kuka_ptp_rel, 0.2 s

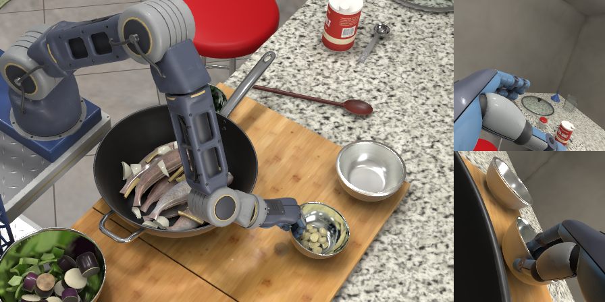R joints 82 47 -19 105 106 56 -140, 278 -701 69, 25 -21 -95, 72 -62 32, 0, tips 14 35 104, 17 48 105, 3 43 105, -11 44 102. L joints 18 -5 -3 117 89 70 -42, 606 64 487, 4 -95 -32, -98 2 -19, 81, tips 13 10 103, 18 -89 104, 3 -89 105, -11 -90 102. Torso joints 612. Camera -509 -1034 1307, 54 34 -77, 57 -82 5

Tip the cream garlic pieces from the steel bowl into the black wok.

R: PTP_REL {A1 -0.52, A2 -3.93, A3 -1.04, A4 0.51, A5 -3.84, A6 -0.20, A7 3.98}
R: GRIP(0.4)
R: SET_thumb({thumb_x 0.6, thumb_y 4.2, thumb_z -4.3})
R: SET_index({index_x -0.4, index_y -3.8, index_z -2.3})
R: SET_middle({middle_x 0.1, middle_y -2.7, middle_z -1.8})
R: SET_ring({ring_x 0.0, ring_y -1.1, ring_z -0.2})
